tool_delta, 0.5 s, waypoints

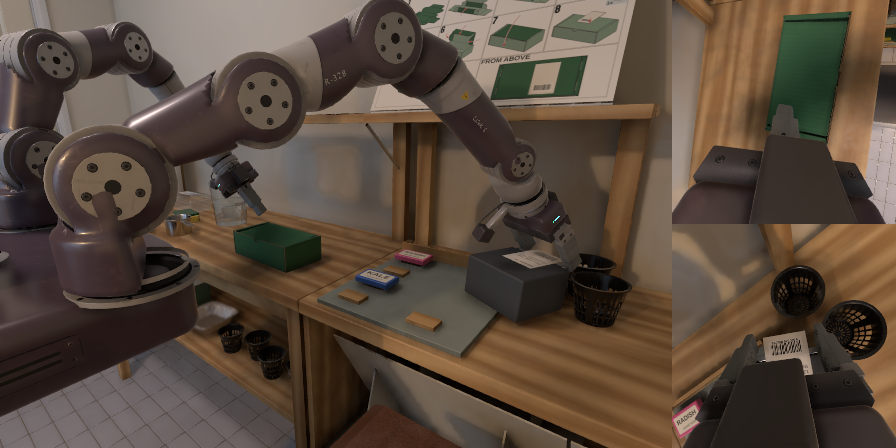R 378 245 651, 53 80 29, 40 6 -92, 81. L -203 225 965, 58 81 -13, -64 35 -68, 0. Base. Camera 1134, -1 27 96, 100 3 0

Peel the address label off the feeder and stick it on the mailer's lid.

R469513479477495518499 L500501499500500500501 B500500500
